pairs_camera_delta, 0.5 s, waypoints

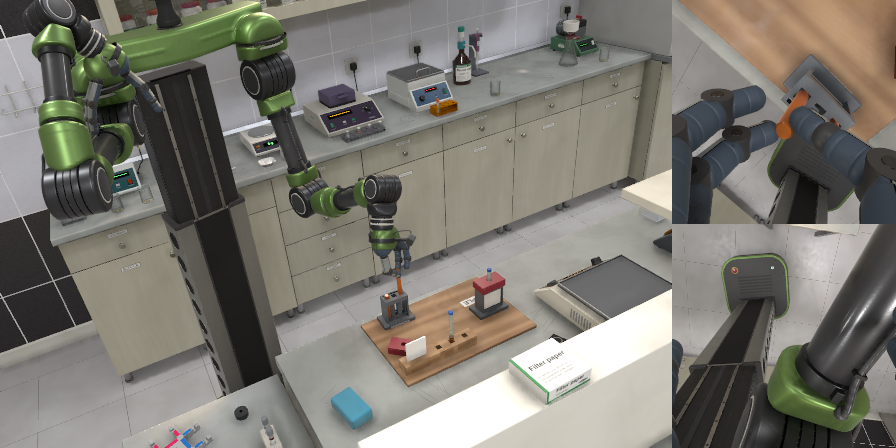R -458 -234 1218, 17 87 47, -78 41 -47, 126, tips 0 -75 146, 12 74 147, -12 74 147. L 169 122 1500, 38 72 58, -47 69 -55, 10, tips 0 12 145, 12 -20 147, -12 -9 146. Base. Camera 1995, -13 -85 -51

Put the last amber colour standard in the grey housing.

R: position x=+0 y=+0 z=+0 | L: position x=+5 y=+18 z=+10 rotation rx=+0.7 ry=-0.9 rz=+1.3 grip=-10 thumb thumb_x=+0 thumb_y=-6 thumb_z=-2 index index_x=+0 index_y=-1 index_z=+0 middle middle_x=+0 middle_y=+7 middle_z=-3 | base forward=+0 left=+0 turn_left=+0.0
